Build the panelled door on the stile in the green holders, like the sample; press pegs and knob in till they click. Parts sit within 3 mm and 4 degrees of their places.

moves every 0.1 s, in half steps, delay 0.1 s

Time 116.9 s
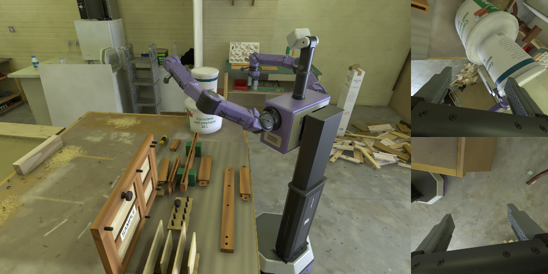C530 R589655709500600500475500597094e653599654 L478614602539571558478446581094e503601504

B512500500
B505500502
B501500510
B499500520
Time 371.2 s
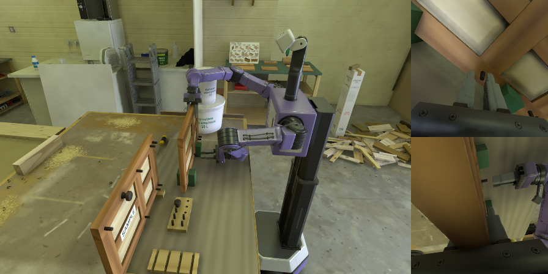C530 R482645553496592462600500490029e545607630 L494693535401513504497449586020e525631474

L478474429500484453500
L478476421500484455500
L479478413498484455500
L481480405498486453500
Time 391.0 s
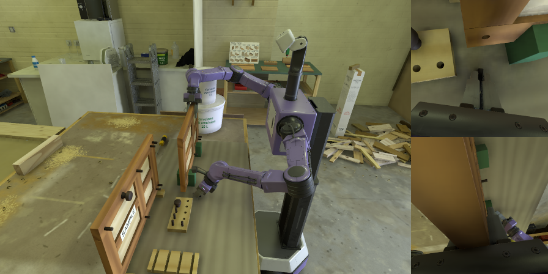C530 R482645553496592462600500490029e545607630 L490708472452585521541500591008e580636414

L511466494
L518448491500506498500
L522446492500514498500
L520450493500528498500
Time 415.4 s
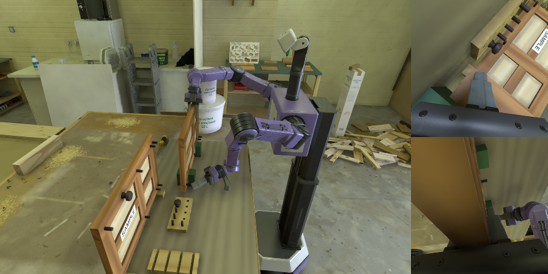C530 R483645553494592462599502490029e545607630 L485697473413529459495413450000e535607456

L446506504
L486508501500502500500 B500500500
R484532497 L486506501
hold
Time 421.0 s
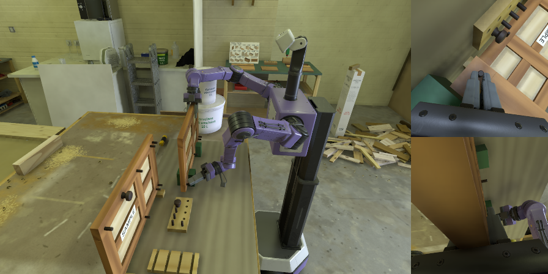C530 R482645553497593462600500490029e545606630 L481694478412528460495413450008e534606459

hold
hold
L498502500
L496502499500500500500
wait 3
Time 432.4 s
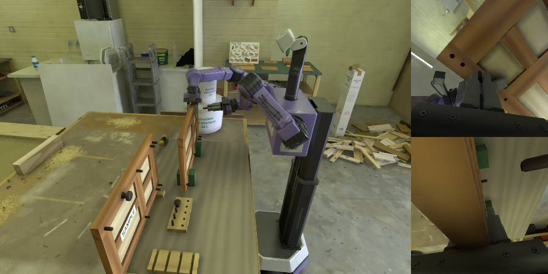C530 R482645553496593462600500490029e545606630 L504638576401512503504554416009e549583507

L462490552493510517500e484530523
L453496526e475526502
L462502507
L475502502
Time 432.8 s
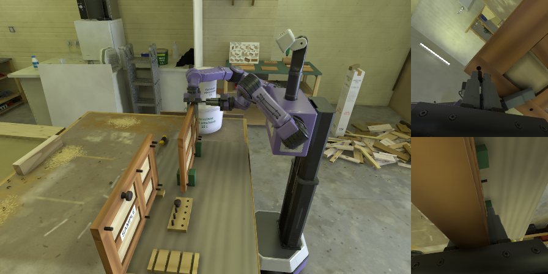C530 R483645553496593462600500490029e545606630 L501635587400501509493550414009e548587514

hold
hold
hold
hold
hold
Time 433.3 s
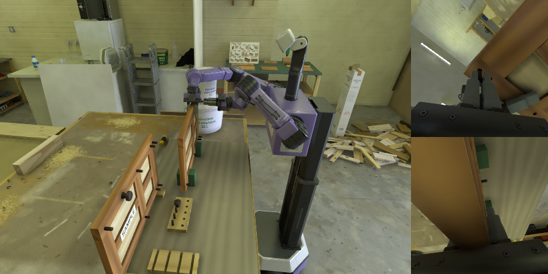C530 R482645553496593462600500490029e545606630 L498635588400500509492550414009e547588513

hold
L492502499
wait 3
L492502501
L490502500500500500500
L487502502
L486502501
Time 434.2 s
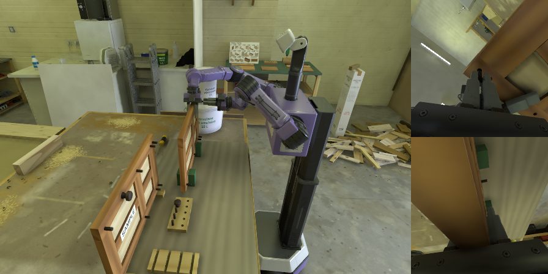C530 R482645553496593462600500490029e545606630 L497634588400500509492550414009e547588513

L482502501
L480504500
L484504501500500500500
hold
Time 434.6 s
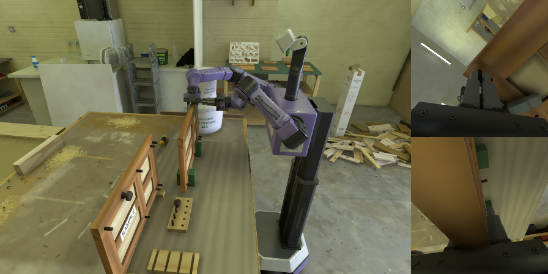C530 R482645553496593462600500490029e545606630 L495634588400500509492550414009e546589512

hold
hold
L492502501
L488502500
L484502501
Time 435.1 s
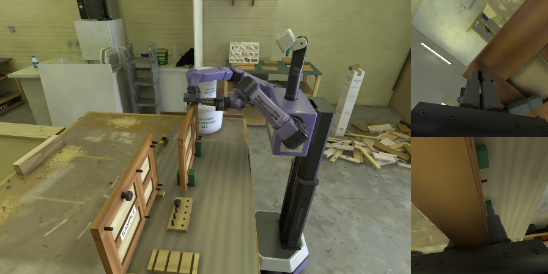C530 R482645553496593462600500490029e545606630 L495635588400500509492550414009e546589513

L482502501
L479504502
L479504502
L479504502
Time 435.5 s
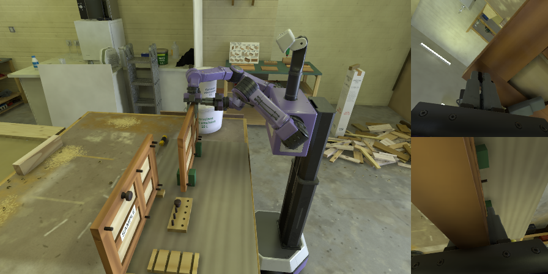C530 R482645553496593462600500490029e545606630 L493634588400500509492550414009e545590512

L480502500
L480502500
L480502500
L477502502
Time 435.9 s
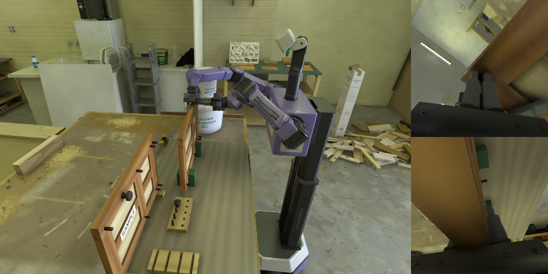C530 R482645553496593462600500490029e545606630 L491634588400500510491550414009e545590512

L473504501
L471504503
L494504501
hold
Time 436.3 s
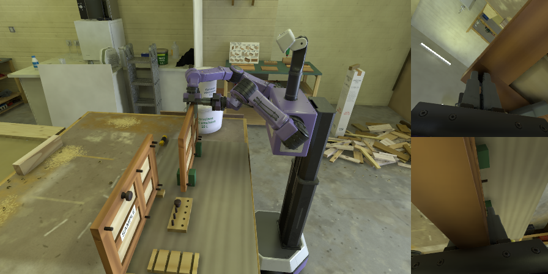C530 R482645553497593462600500492029e545606629 L489635589400500510491550414009e544591512

hold
hold
hold
hold
L496502499
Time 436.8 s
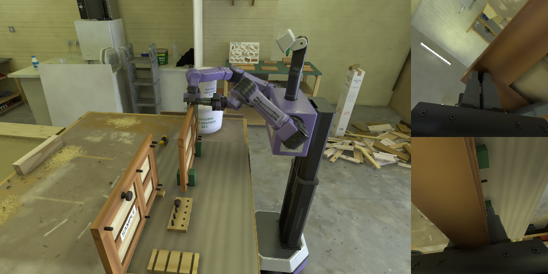C530 R482645553497593462600500491029e545606630 L490635589400500510492550414009e545591512

L498502498
L500502498
hold
hold
hold
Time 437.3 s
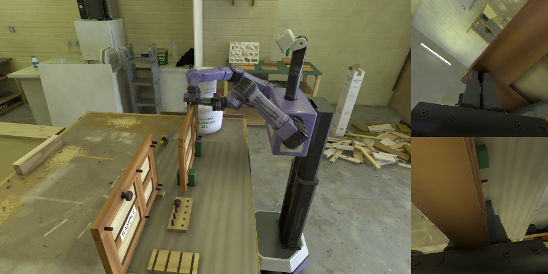C530 R483645553496593462600500490029e545606630 L490635589400500510491550414009e545590512

L494502499500500500500
hold
hold
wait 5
L494502499500500500511
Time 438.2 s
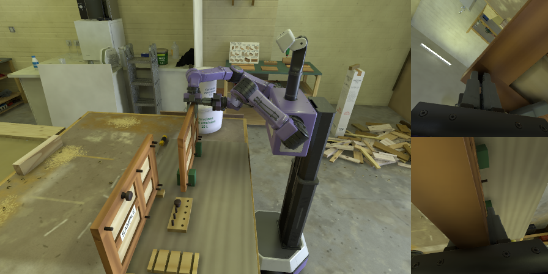C530 R482645553496593462600500490029e545606630 L490635588401500510491550414009e545590512

hold
hold
hold
L500504502
L518504499
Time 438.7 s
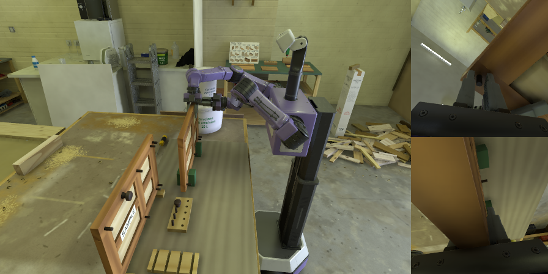C530 R482645553496593462600500490029e545606630 L490634588401500510491550414020e545590512

L538504495502498500500
L547502488507494497500
L544504480513490494500
L533506463524482492500
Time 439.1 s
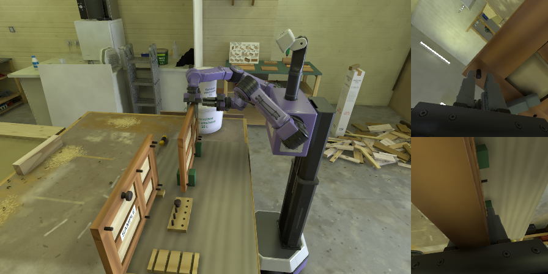C530 R482645553496593462600500490029e545606630 L497635587400500508493552415020e547588513

L524508445530476491500
L517508432534472490500
L514508423536472490500
L511508417536470490500
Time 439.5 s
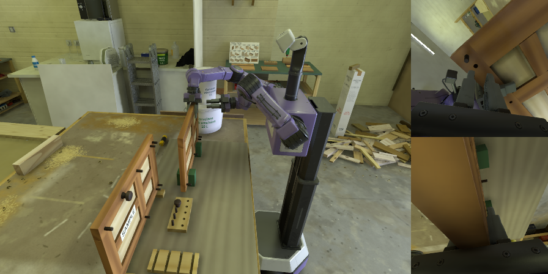C530 R482645553496593462600500491029e545606630 L502635578400505496506566425020e549586512

L510510414536468490503
L510510414534468490500
L508510414534468490500
L508510414534468490500
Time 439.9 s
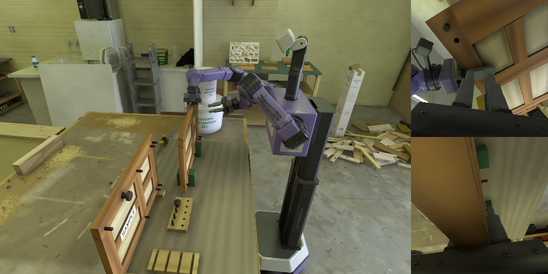C530 R482645553496593462600500491029e545606630 L505637564403512481522579443023e548584506

L506510412534466490500
L506510412534466490500e482502442
L504510413534466490500
L504510413534466490500
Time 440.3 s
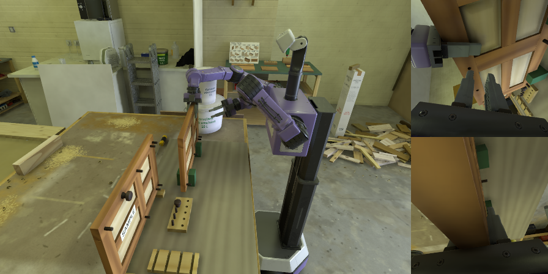C530 R482645553496593462600500491029e545606630 L507638549409523466535587465023e546583498

L503512415532466490500
L503510415532466490500e495500430
L503512417532466490500e499502427
L503510419532466490500e502504423
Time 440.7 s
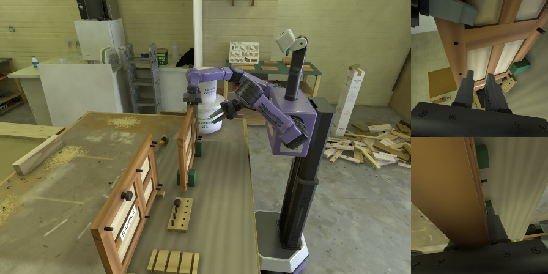C530 R482645553496593462600500491029e545606630 L509639535418536455544589490023e543583486

L503512419532466490500e504506421
L500510421532466492500e505510418
L500512421532466492500
L500512423532466492500
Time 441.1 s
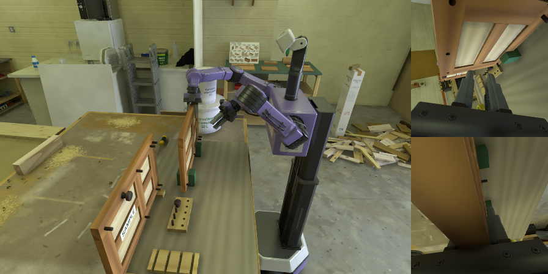C530 R482645553496593462600500491029e545606630 L510641521430549449548586517023e544584472

L498512424532466492500
L497512426532466492500
L497512428532466492500
L495512430532466492500
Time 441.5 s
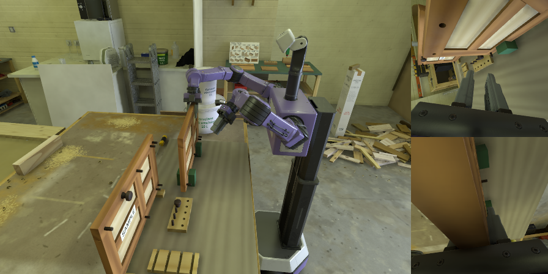C530 R482645553496593462600500491029e545606630 L511642508443563447546578542023e545590457

L494512432532466492500
L492514433532466494500
L492514433532466494500
L490514435531466496500
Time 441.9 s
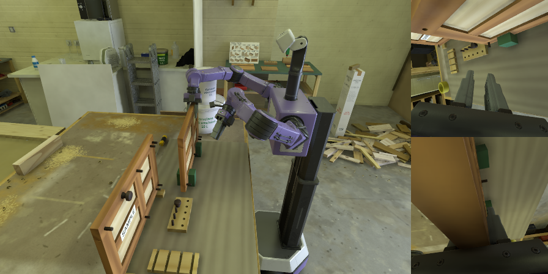C530 R482645553496593462600500491029e545606630 L511644497454573450540567562023e549597443

L489514437531466496500
L488514441531464496500
L486514443529464495500
L484514444529464497500
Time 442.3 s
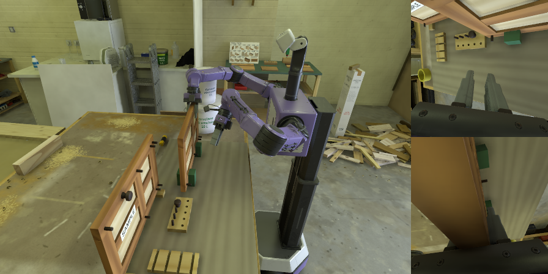C530 R482645553496593462600500491029e545606630 L510646485467584458525551582023e555606431

L482514444529464497500
L480516445529464499500
L479518447529462499500
L476518451527462499500
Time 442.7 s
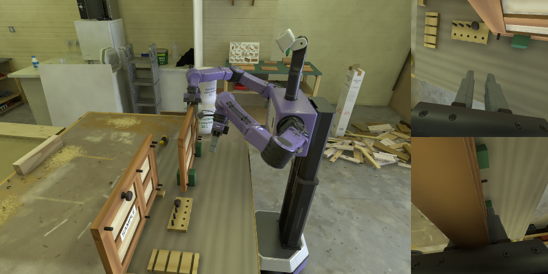C530 R482645553496593462600500491029e545606630 L508648476476591467506535593023e561613424

L476518453527460499500
L474520455524460500500
L471520456524460500500
L469522460522460502500
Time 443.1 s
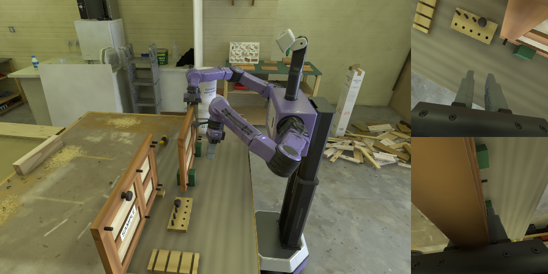C530 R482645553496593462600500491029e545606630 L504651468483596477484520597023e566619420

L466522461522460502500
L464524463520458502500
L464526465520458502500
L461528468518456501500
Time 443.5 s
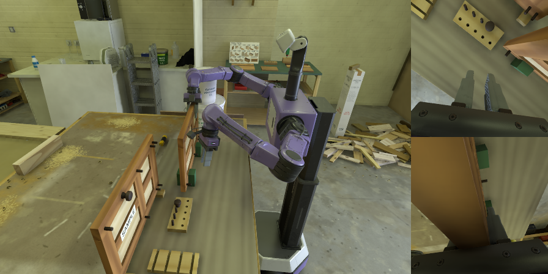C530 R482645553496593462600500491029e545606630 L499655461486598486461507592023e569623418

L459530470516456501500
L456532474514456501500
L454532475514456503500
L451536477512454502500
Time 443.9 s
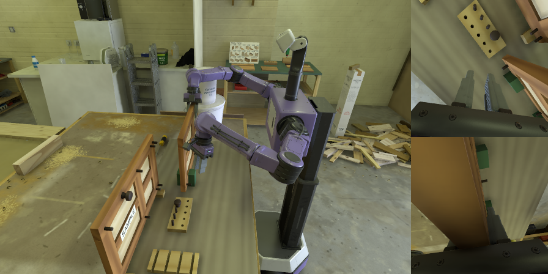C530 R482645553496593462600500491029e545606630 L493659456489599493438499579023e569624418

L451538479510454500500
L449540480509454498500e474510511
L446542482507454497500e469510515
L446546484507454497500e464510518
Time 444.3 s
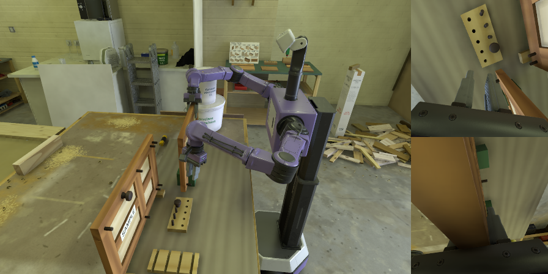C530 R482645553496593462600500491029e545606630 L486665452490599496419494559023e566625419

L444548484505454495500e457512523
L442550483503454492500
L441552479503454492500
L444552473503456492500
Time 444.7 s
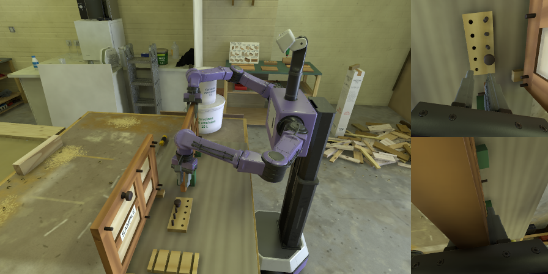C530 R482645553496593462600500491029e545606630 L478672449494600497408496538023e559627423

L451548467503460492500
L462536465505468495500
L473526469503478496500
L484514479502488498500
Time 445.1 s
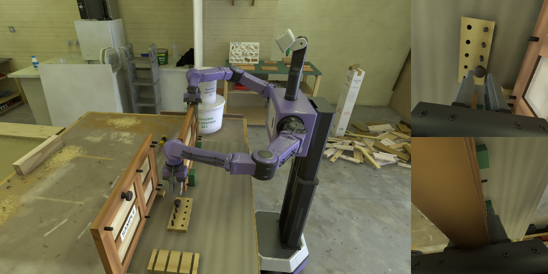C530 R482645553496593462600500491029e545606630 L470680444499600499401499513023e552629427

hold
hold
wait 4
L498504502
hold
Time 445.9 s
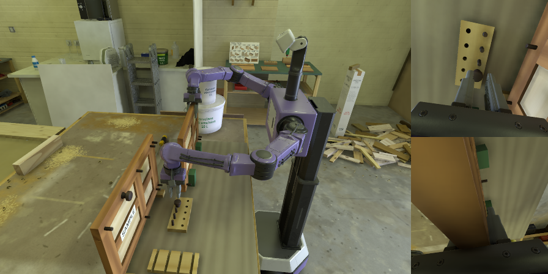C530 R482645553496593462600500491029e545606630 L469681442500600500400500509023e551630428

hold
hold
L494520501
L494538499
L494564499
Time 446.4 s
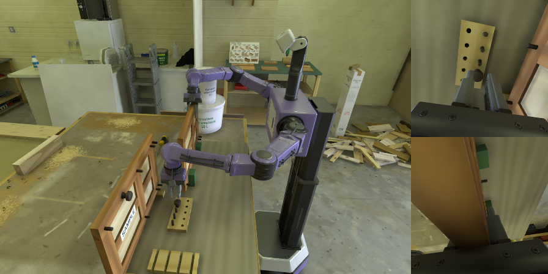C530 R482645553496593462600500491029e545606630 L469682442500600500400500509023e551630428

L494580499
L496586499
L496580501
L496564501
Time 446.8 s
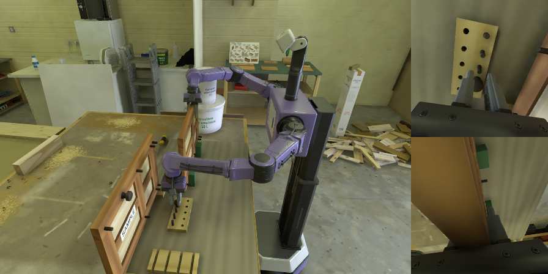C530 R482645553496593462600500491029e545606630 L469693441500600500400500509023e551634428

L496548501
L496530499
L496516499
hold
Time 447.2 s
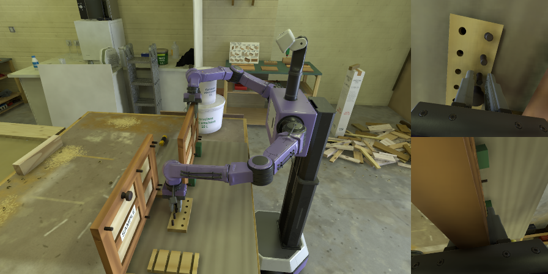C530 R482645553496593462600500491029e545606630 L469702441500600500400500509023e550637429

L496504501500500498477
hold
hold
L496502501500500500500
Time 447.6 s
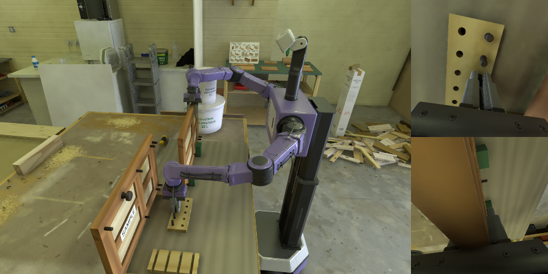C530 R482645553496593462600500491029e545606630 L469703441500600500400500509009e550637429

hold
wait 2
L496484499
L496464499
L494442499
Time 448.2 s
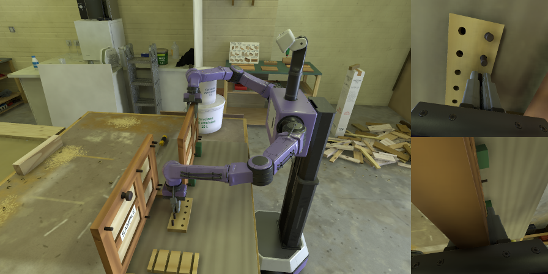C530 R482645553496593462600500491029e545606630 L469702442500600500400500509009e550637429

L500432500498500500500
L516422503491504504500
L539416507482506511500
L560418515472508517500
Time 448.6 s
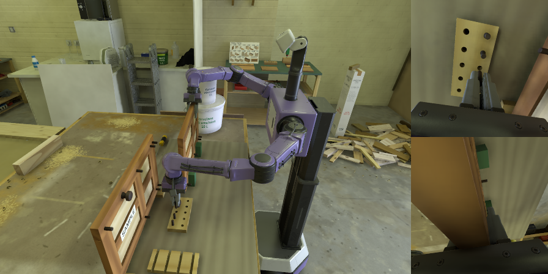C530 R482645553496593462600500491029e545606630 L470691442499600499401499510009e552633427

L574426530468508521500
L573436548465508524500
L567444567465508526500
L555448585468508531500
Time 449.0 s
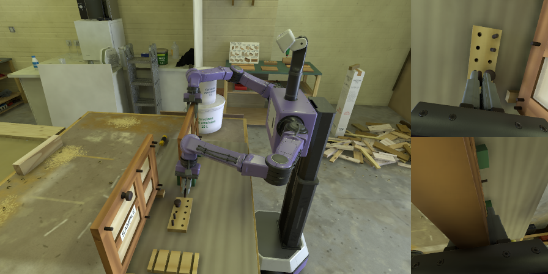C530 R482645553496593462600500491029e545606630 L481677446486597482402489516009e564629420

L547452600472508533500
L534454614477508536500e475492514
L527458621481508537500
L517462627487508536500
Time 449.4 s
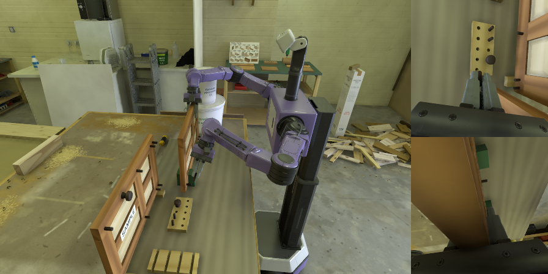C530 R482645553496593462600500491029e545606630 L491668461467588466406473523009e565627419

L515464629489508537500
L510464632494510535500
L508464632495510536500
L508466634500512535500
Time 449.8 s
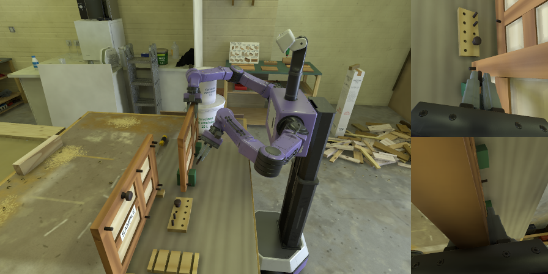C530 R482645553496593462600500491029e545606630 L494661483447575462416456530009e554623426

L508468636500514535500
L508468636502516535500
L508468636502516535500
L508468636504518535500
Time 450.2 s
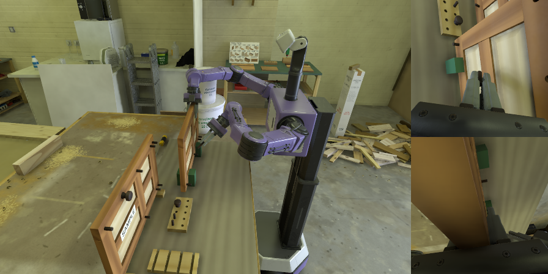C530 R482645553496593462600500491029e545606630 L496655506429562466429439536009e541616441

L509468638504518533500
L509468638504520533500
L511466638504522533500
L514466637504524533500
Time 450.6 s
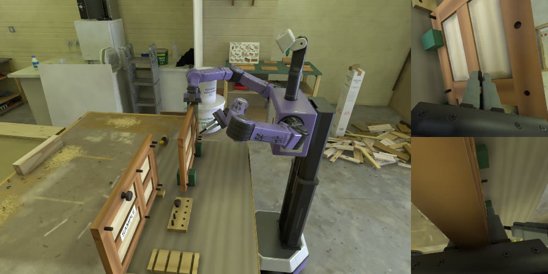C530 R482645553496593462600500490029e545606630 L499649529415547475447426541009e533608461

L514466637502526533500
L513466639502528535500
L513464639502528535500
L512464636502530535500
